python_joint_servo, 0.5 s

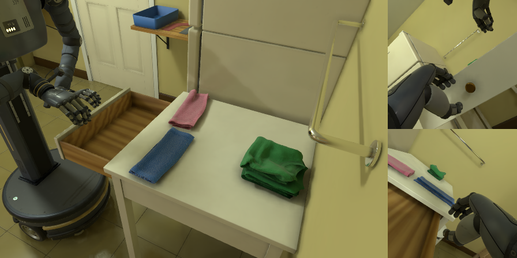R joints 47 44 -92 134 -22 -94 93, 450 -131 877, 50 -3 -86, 86 -7 50, 35, tips 14 22 124, 21 72 126, 4 73 125, -13 73 122, -28 75 109. L joints -21 32 -62 97 -117 -72 125, 279 103 734, 87 -9 -49, -48 5 -87, 45, tips 15 -17 124, 21 -77 126, 4 -77 125, -12 -77 122, -28 -79 110. Torso joints 685. Base. Camera 1050 -684 1422, -27 74 -61, 93 36 4
right.servo_j([0.822, 0.776, -1.612, 2.343, -0.376, -1.645, 1.632])
right.gripper.move(0.035)
right.move_thumb(0.014, 0.022, 0.124)
right.move_index(0.021, 0.072, 0.126)
right.move_middle(0.004, 0.073, 0.125)
right.move_ring(-0.013, 0.073, 0.122)
right.move_little(-0.028, 0.075, 0.109)
left.servo_j([-0.372, 0.552, -1.088, 1.690, -2.041, -1.260, 2.184])
left.gripper.move(0.045)
left.move_thumb(0.015, -0.017, 0.124)
left.move_index(0.021, -0.077, 0.126)
left.move_middle(0.004, -0.077, 0.125)
left.move_ring(-0.012, -0.077, 0.122)
left.move_little(-0.028, -0.079, 0.110)
torso.move(0.685)
base.move(0.000, 0.000, 0.000)

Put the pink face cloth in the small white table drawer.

right.servo_j([0.837, 0.770, -1.594, 2.339, -0.323, -1.628, 1.615])
right.gripper.move(0.038)
right.move_thumb(0.015, 0.020, 0.124)
right.move_index(0.021, 0.074, 0.126)
right.move_middle(0.004, 0.074, 0.125)
right.move_ring(-0.013, 0.074, 0.122)
right.move_little(-0.028, 0.076, 0.109)
left.servo_j([-0.488, 0.765, -0.987, 2.090, -1.782, -1.112, 1.959])
left.gripper.move(0.048)
left.move_thumb(0.015, -0.015, 0.124)
left.move_index(0.021, -0.079, 0.126)
left.move_middle(0.004, -0.079, 0.125)
left.move_ring(-0.013, -0.079, 0.122)
left.move_little(-0.028, -0.081, 0.110)
